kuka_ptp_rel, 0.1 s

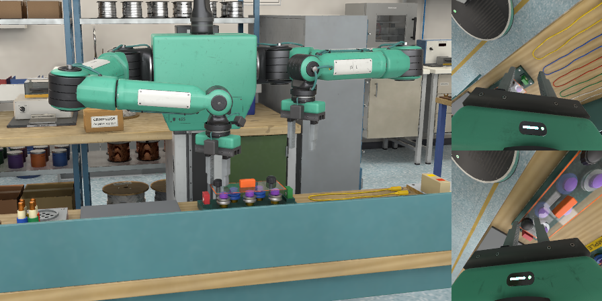R joints 88 22 -95 107 -94 86 124, 499 -14 75, 0 0 -100, 62 79 -1, 33. L joints 96 56 -92 128 94 -90 -151, 449 224 149, 1 0 -100, 68 74 0, 50. Torso joints 652. Base. Camera 1965 -222 500, -96 15 -23, 15 99 0

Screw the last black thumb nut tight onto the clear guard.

R: PTP_REL {A1 0.02, A2 0.04, A3 -0.02, A4 0.04, A5 0.05, A6 -0.19, A7 -11.71}
